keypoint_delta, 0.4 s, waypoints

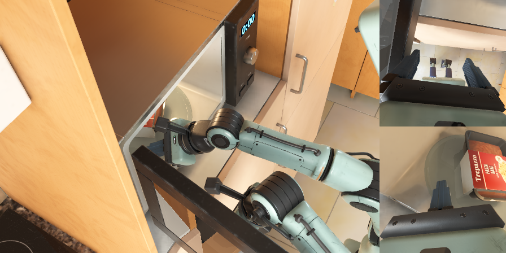R -156 809 554, -78 59 20, -2 -35 94, 0. L 29 817 382, -27 92 27, 58 -7 81, 94. Camera 828, -6 79 61, 100 8 0

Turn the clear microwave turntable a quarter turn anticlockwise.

R525504514503504504505501513 L500500500
